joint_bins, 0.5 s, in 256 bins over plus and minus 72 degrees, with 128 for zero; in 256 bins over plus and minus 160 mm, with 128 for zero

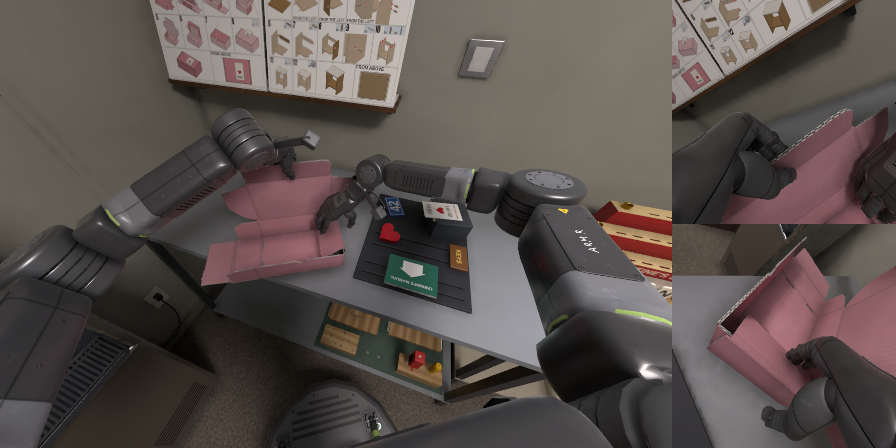R joints 85 36 -95 82 100 -53 -53, 546 -132 873, 21 -16 -96, 3 99 -16, 72, tips 20 19 124, 19 106 124, 4 106 125, -12 107 122, -28 104 102. L joints 80 19 -65 95 39 -78 59, 585 -11 1054, 22 -16 -96, -95 17 -25, 0, tips 15 -40 124, 21 -53 124, 4 -52 124, -13 -49 121, -27 -50 108. Torso joints 291. Base. Head -12 44. Camera 92 -18 1382, 67 -15 -73, -21 -98 1

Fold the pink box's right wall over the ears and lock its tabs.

113 132 136 124 137 140 109 166 128 128 128 128 127 128 128 128 128 128 128 128 128 128 128 128 128 128 127 128 128 128 0 128 128 128 128 128 128 128 128 128 128 128 128 128 128 128 128 128 128 128 128 128
